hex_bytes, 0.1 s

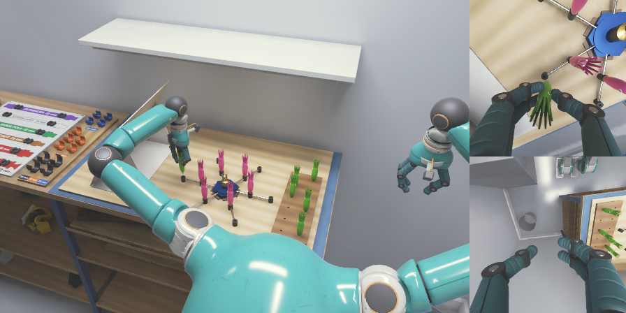R 460 646 725, 5 99 15, -92 -1 38, 31, tips 0 -25 145, 12 24 147, -12 23 147. L -192 856 1101, -1 100 5, 57 5 -82, 9, tips 0 12 144, 12 -13 146, -12 -15 146. Base. Camera 975, 0 60 80, 100 0 0

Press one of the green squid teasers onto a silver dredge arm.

800800800800800800C1280080080080080080080080080080C7E18347FF7E680DFFF800800800800800800800800800800800800
